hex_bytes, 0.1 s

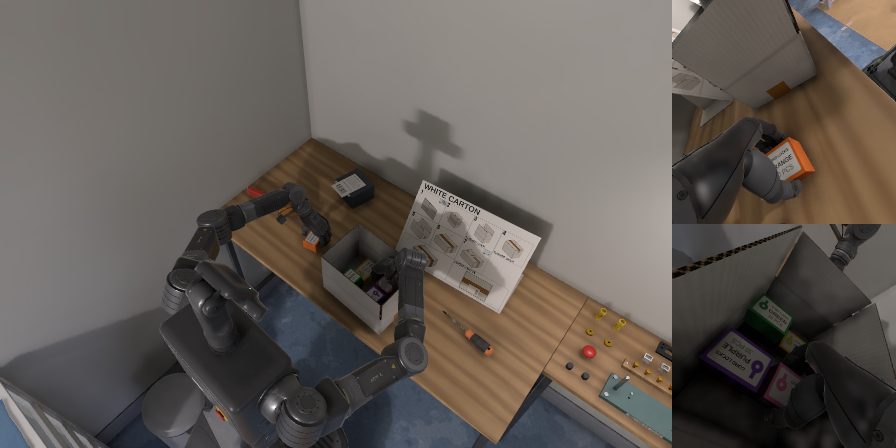R 120 1398 845, 10 99 -10, -69 14 71, 66, tips 15 6 125, 21 87 126, 4 87 125, -13 88 122, -27 89 109. L -131 1445 1071, -12 99 7, -85 -14 51, 51, tips 16 -12 124, 21 -78 125, 4 -78 125, -13 -77 121, -27 -75 109. Base. Camera 2273, -3 78 62, 100 3 0

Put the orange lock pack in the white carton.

80A7F76FB80080080044D7FF7D88008018308007FF8298007FF82480080381A7F2800800800800800800A1C800800800800800800800800800800800800800800800800800800
